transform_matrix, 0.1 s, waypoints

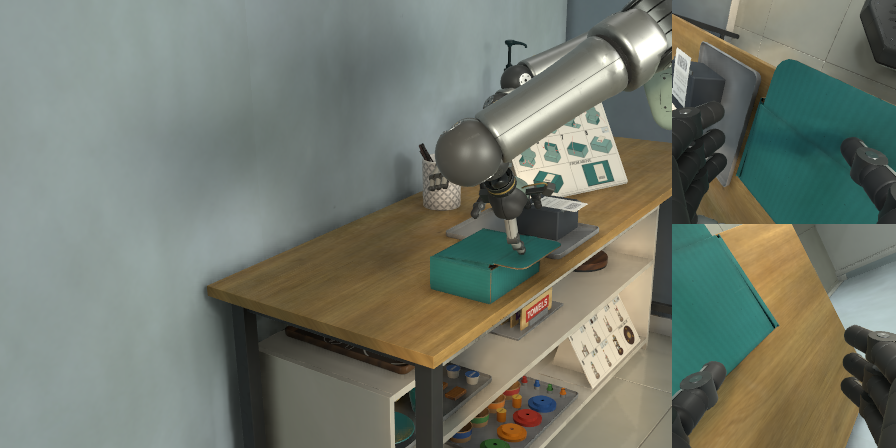R 538 52 933, 2 73 -68, 46 60 66, 92, tips 0 -56 145, 23 54 147, 0 54 147, -23 54 147. L 394 28 888, 1 -66 -75, -26 72 -64, 91, tips 0 55 145, 23 -54 147, 0 -54 147, -23 -54 147. Base. Camera -379 1564 1473, 61 -73 -32, -78 -63 -4
right matrix: -0.888 0.459 0.019 0.538 0.325 0.599 0.732 0.052 0.325 0.656 -0.681 0.933; gripper: 0.092; thumb: 0.000 -0.056 0.145; index: 0.023 0.054 0.147; middle: 0.000 0.054 0.147; ring: -0.023 0.054 0.147
left matrix: -0.966 -0.260 0.007 0.394 -0.200 0.724 -0.660 0.028 0.167 -0.639 -0.751 0.888; gripper: 0.091; thumb: 0.000 0.055 0.145; index: 0.023 -0.054 0.147; middle: 0.000 -0.054 0.147; ring: -0.023 -0.054 0.147
base: 0.000 0.000 0.000

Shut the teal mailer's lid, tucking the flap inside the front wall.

right matrix: -0.871 0.492 -0.006 0.542 0.325 0.585 0.743 0.086 0.369 0.645 -0.669 0.916; gripper: 0.093
left matrix: -0.966 -0.259 0.008 0.394 -0.200 0.724 -0.660 0.028 0.166 -0.639 -0.751 0.888; gripper: 0.094; thumb: 0.000 0.058 0.145; middle: 0.000 -0.055 0.147; ring: -0.023 -0.055 0.147
base: 0.000 0.001 0.000
